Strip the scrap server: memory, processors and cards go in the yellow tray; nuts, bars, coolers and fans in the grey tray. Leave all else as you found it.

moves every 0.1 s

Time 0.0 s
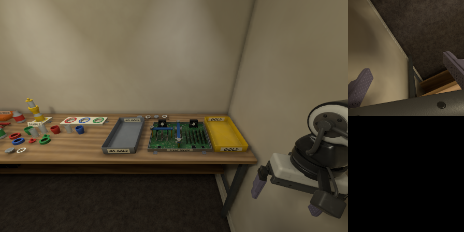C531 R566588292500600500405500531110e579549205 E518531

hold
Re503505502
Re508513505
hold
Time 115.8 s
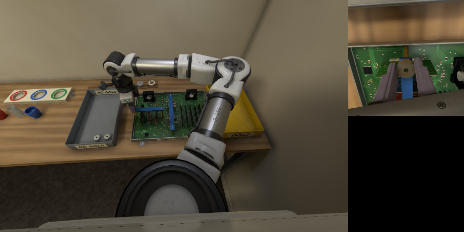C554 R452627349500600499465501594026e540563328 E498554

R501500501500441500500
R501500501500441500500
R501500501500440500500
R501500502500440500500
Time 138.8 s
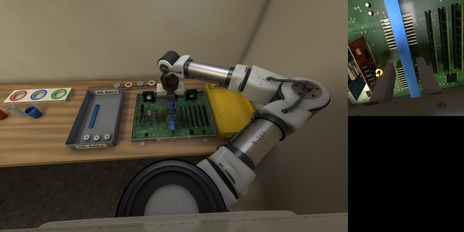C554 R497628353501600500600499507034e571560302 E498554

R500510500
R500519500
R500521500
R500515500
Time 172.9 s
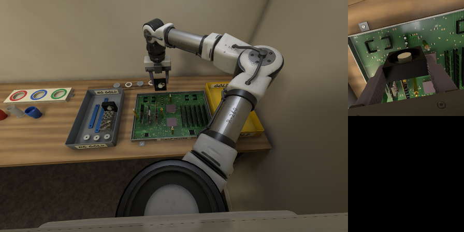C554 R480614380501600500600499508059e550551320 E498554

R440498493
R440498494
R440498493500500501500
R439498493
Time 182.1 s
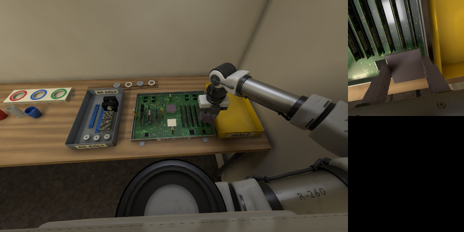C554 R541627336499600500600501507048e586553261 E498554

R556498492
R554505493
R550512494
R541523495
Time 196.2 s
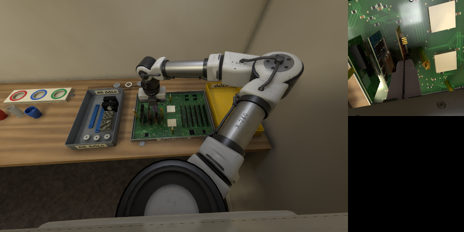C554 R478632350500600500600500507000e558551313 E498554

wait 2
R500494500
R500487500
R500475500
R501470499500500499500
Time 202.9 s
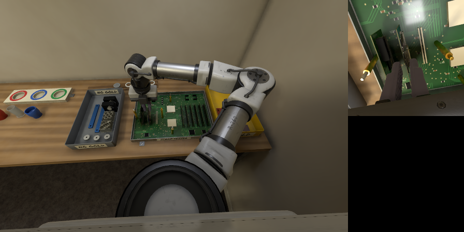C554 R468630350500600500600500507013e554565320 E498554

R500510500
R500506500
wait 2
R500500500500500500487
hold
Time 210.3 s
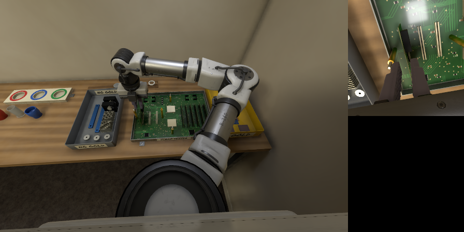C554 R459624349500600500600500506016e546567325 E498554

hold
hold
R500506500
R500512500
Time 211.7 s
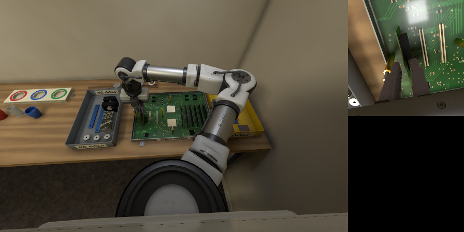C554 R459632349500600500600500507016e547571325 E498554

hold
hold
hold
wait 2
R501493500
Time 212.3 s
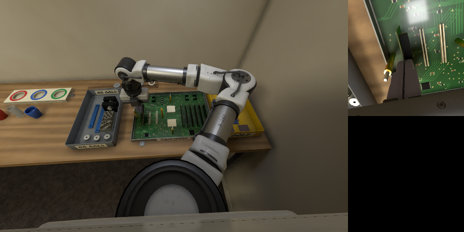C554 R459632349500600500600500507000e547571325 E498554

R501485500e499497500
R501472500500500499500
R502464499500500498500
R507459500500500497500
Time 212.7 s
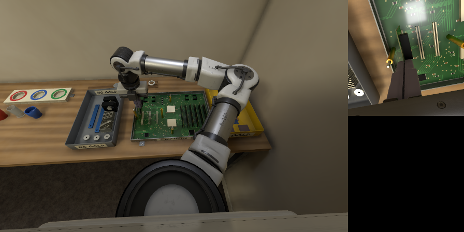C554 R460621349501600500600499507000e546567325 E498554

R516455501500500496500
R532461501500500495500
R546473502500500494500e527469474
R556488502500500494500e533475468
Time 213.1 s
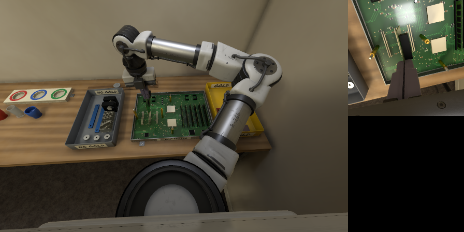C554 R474607350508600500599492506000e552556320 E498554

R560497503500500494500e535485466
R561504502500500495500
R561507503501500495500
R560508503501500494500
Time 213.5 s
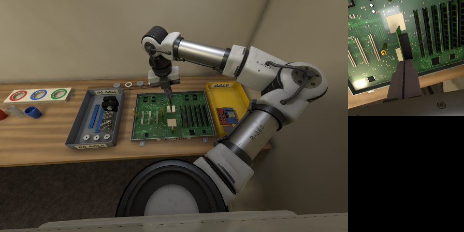C554 R498609351515599501599485507000e566553306 E498554

R560508503500500494500
R561509503500500494500
R561509502500500494500
R561508502500500494500
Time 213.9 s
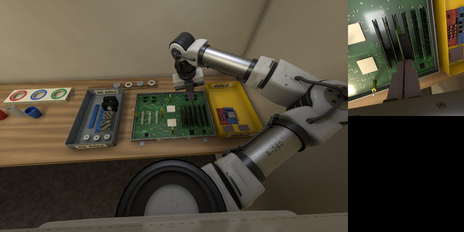C554 R522612352523597501597477507000e575554292 E498554

R560508503500500494500
R560508503501500494500
R560508503501500494500e513506472
R561508503501500495500
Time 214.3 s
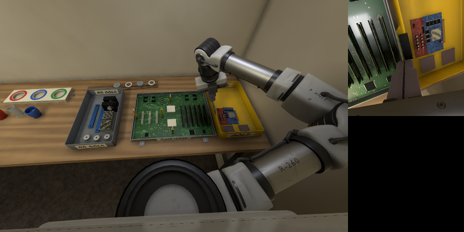C554 R547615353530595502595470506000e582555280 E498554

R561509503500500495500
R560509502500500494500
R559510502500500494500
R556517502501500494500
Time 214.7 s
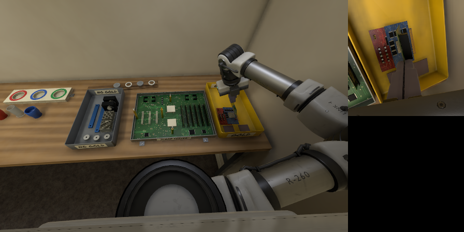C554 R571620354537593502593463507000e585556271 E498554

R551525502501500495500
R535530502501500495500
R520530502
R507523501500500498500
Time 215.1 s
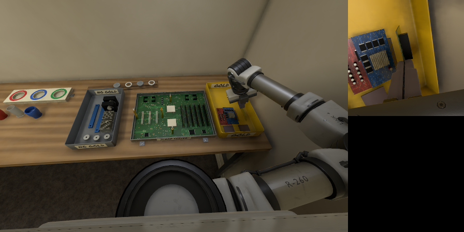C554 R584631355542591502591458506000e587561268 E498554

R502514500500500499516
R499506500
hold
hold
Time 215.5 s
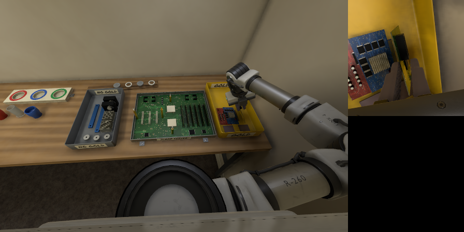C554 R584634354543590502590457507016e587563268 E498554

hold
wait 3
R500492500
R498484500
R488482500500500503500
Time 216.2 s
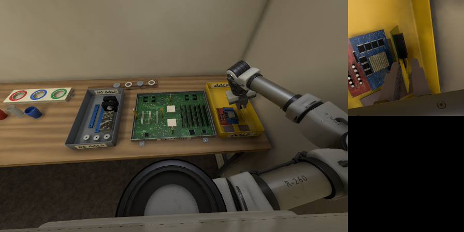C554 R584631355543590502590457506016e587561268 E498554

R476487500500500507500
R460495500499500512500
R449501500499500515500
R442504500499500518500e500518510
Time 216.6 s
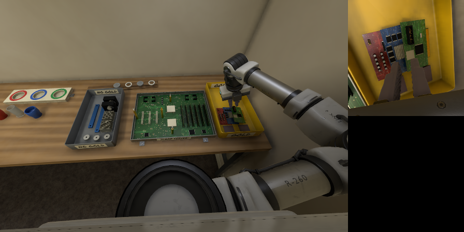C554 R570628355529596502595471507016e586562270 E498554

R441505500499500518500
R445507499499500517500
R451508500499500515500
R465511499499500512500
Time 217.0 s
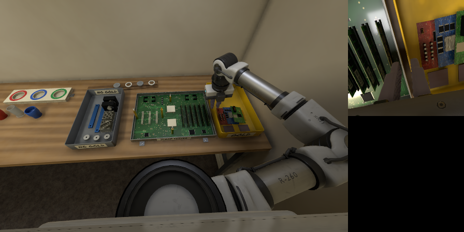C554 R548630354507600500600493507016e586569274 E498554

R480512500499500507500
R493509500
R498503500500500501500
hold
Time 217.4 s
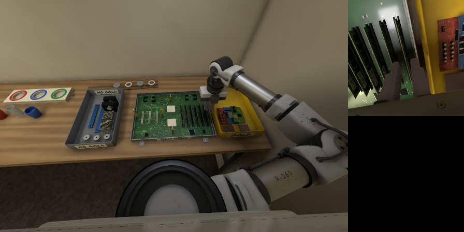C554 R542634354500600500600500507016e586573275 E498554

hold
hold
R500507501
R500515501
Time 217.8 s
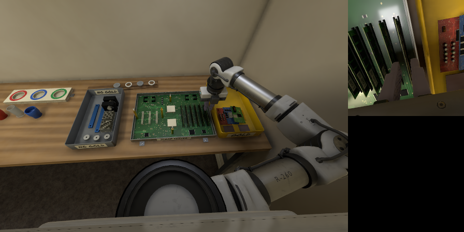C554 R542635354500600500600500507016e586573275 E498554

R500520500
R500519500
R500515500
R500510500
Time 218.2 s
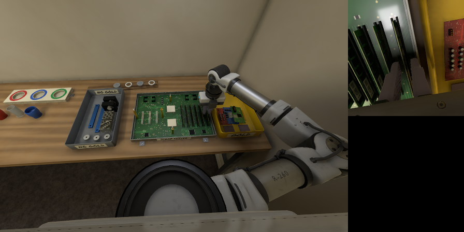C554 R542642354500600500600500507016e586577275 E498554

R500505500
hold
hold
R500500500500500500484
hold
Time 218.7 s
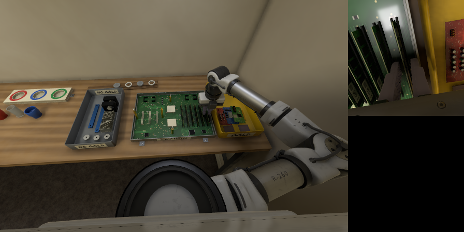C554 R542643354500600500600500507016e586577275 E498554

hold
hold
hold
hold
R501493500
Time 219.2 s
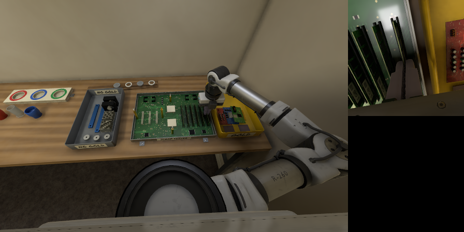C554 R542643354500600500600500507002e586577275 E498554

R501485500
R501475500
R502465502501500498500
R506465508501500495500e497483508
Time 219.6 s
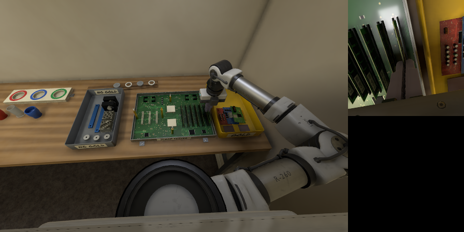C554 R543635355501600500600499507002e586573275 E498554

R511470518500500493500e494480515
R519478530500500491500e490482524
R525487539500500490500
R529500547501500489500
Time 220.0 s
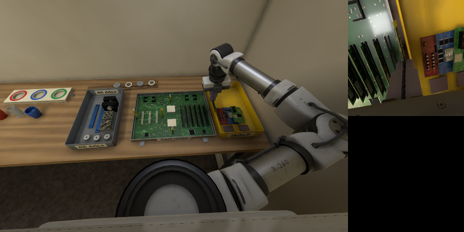C554 R549626365512599500599488507002e582567284 E498554

R530509549501500488500
R528519544502500488500
R524526537502500489500
R517534525501500490500
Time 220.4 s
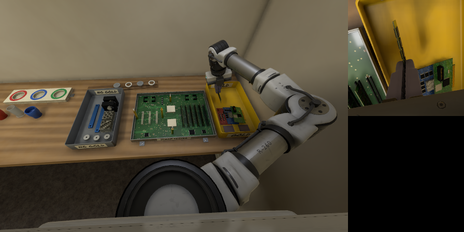C554 R560632382527596501596473506002e575567297 E498554

R511535515501500492500
R505529506501499495500
R502518502501500498512
R500509500
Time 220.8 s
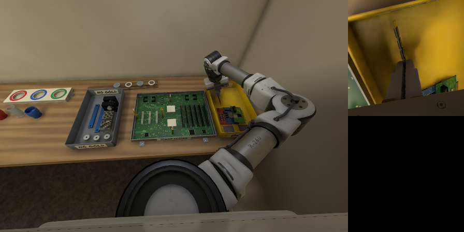C554 R563643386535594502594465507002e573571301 E498554

hold
hold
hold
hold
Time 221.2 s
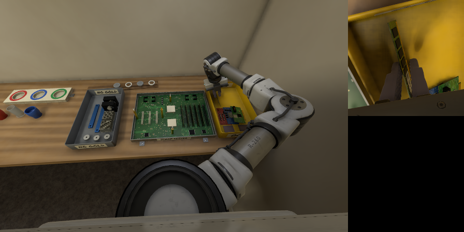C554 R563644386534594502594465506014e573572301 E498554

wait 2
R500491500
R500481499
R497472496500500503500
R492470491500499505500
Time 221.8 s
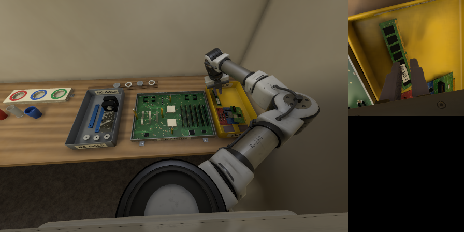C554 R563638386533594502594467506014e573569300 E498554

R485473484499499507500
R480479476499500508500
R474487468499500510500
R469494463499500511500
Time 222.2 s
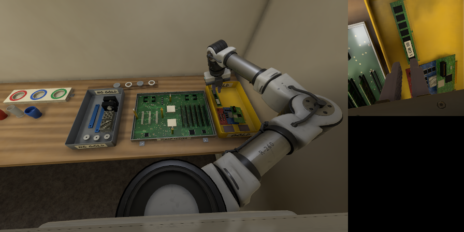C554 R555629377523597502597477507014e578565293 E498554

R466500459499500512500e515510473
R465503458499500512500e514513473
R467506459499500511500e512515475
R471509464498500510500
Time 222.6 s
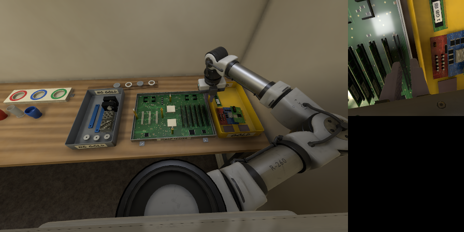C554 R542629361507600501599493507014e583569282 E498554

R480511476499500507500
R489513487499500505500
R495509495
hold
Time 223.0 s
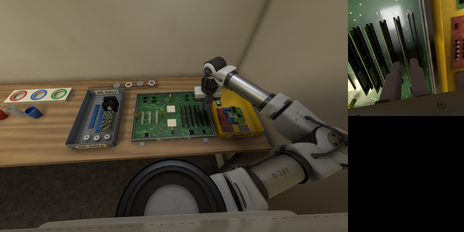C554 R536634354500600500600500507014e585574278 E498554

hold
hold
R500507500
R500515500
R500520500
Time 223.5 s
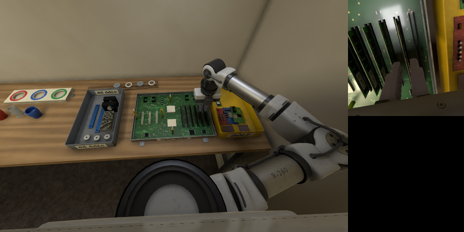C554 R536637354500600500600500507014e585575278 E498554

R500519500
R500515500
R500510500
R500505500
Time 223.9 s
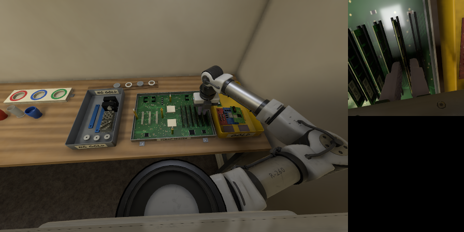C554 R536643354500600500600500507014e585578278 E498554

hold
hold
R500500500500501500486
hold
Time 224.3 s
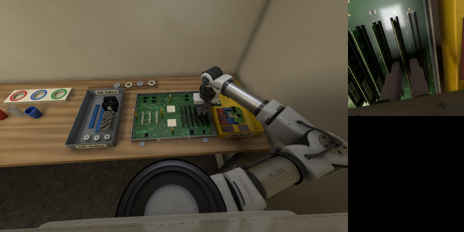C554 R536643354500600500600500507014e585578278 E498554

hold
hold
hold
hold
R500493500
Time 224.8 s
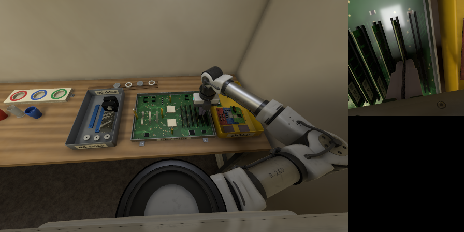C554 R536643354500600500600500507002e585578278 E498554

R501485500
R501474501500500499500
R504463503501500498500
R512457512502500495500
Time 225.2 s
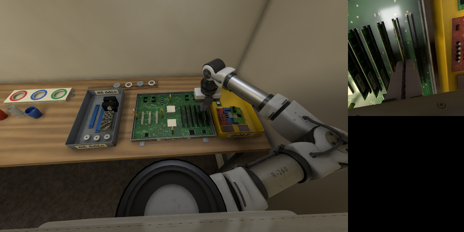C554 R537634355501600500600499506002e585574279 E498554

R521471521500500493500
R531483534500500490500
R538491541500500489500
R543500544501500488500
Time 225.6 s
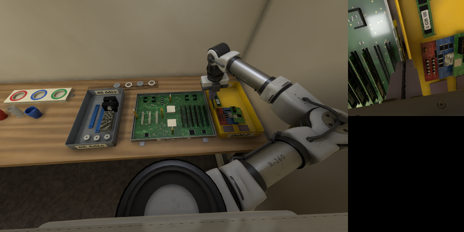C554 R550627368514599500599486506002e582566286 E498554

R544507545501500488500
R540516542502500489500
R535523536501500490500
R526531525501500490500
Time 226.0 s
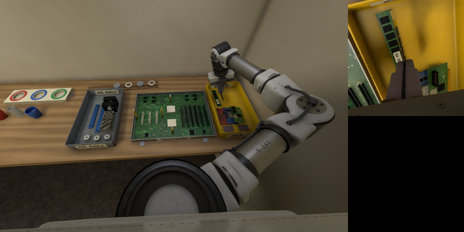C554 R565634384528596500596472506002e576567296 E498554

R516534516501499492500e493519513
R507529507501499495500e497517506
R503520502501500498512
R501509500
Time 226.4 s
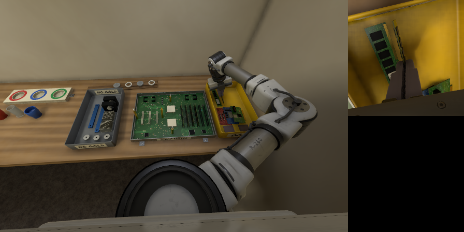C554 R568644386534594502594465506003e574572300 E498554

R499504500
hold
hold
hold
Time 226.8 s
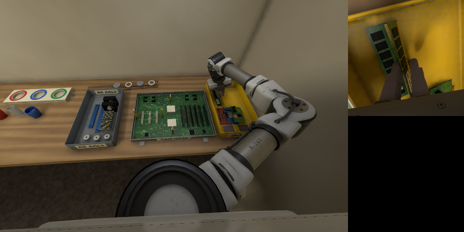C554 R568644386534594502594466506014e574573300 E498554

R500490500
R499480499
R494472494500500503500
R486471487499500506500
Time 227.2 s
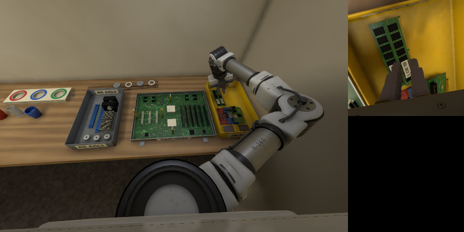C554 R566636385532595502594468506014e574569299 E498554

R475475479499500508500
R466483471499500509500
R460492464499500510500
R457496462499500511500
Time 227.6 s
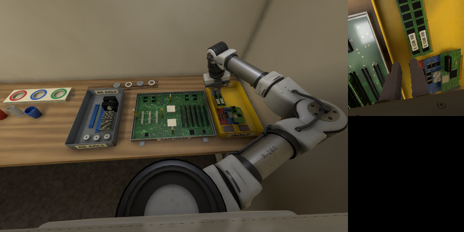C554 R553630373520598501598480506014e578566292 E498554

R455500461499500511500
R455502461499500511500
R458504463499500511500
R462505467498500510500e507514486
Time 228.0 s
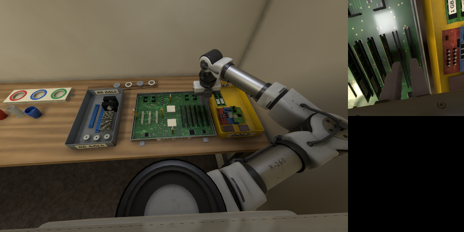C554 R535630358506600501600494507014e583569284 E498554

R473509477499500507500e504516492
R484512487499500504500e502512496
R494509495e501505498
Re500502500
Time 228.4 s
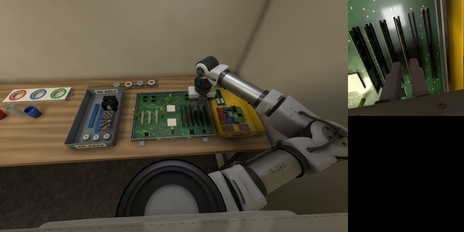C554 R530633354501600500600499507014e584573281 E498554

R500499500
hold
hold
R500507500
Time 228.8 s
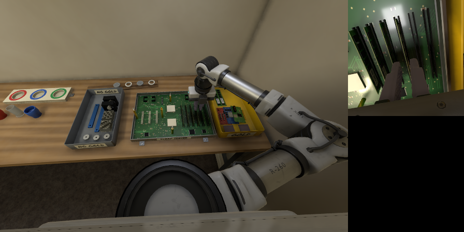C554 R530633354501600500600499507014e584573281 E498554

R500514500
R500520500
R501520500
R500515500
